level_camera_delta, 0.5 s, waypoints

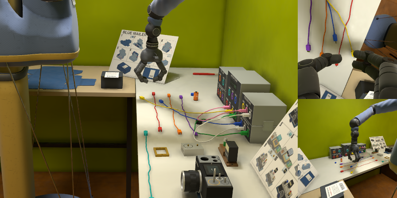R 21 533 1931, -3 99 10, -97 0 -24, 26, tips 0 -25 159, 15 23 160, -15 23 160. Base. Camera 640, 1 31 95, 100 -3 0

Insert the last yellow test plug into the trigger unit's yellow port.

R462523528501458500501t500499501i500500499m500500500 B500500500
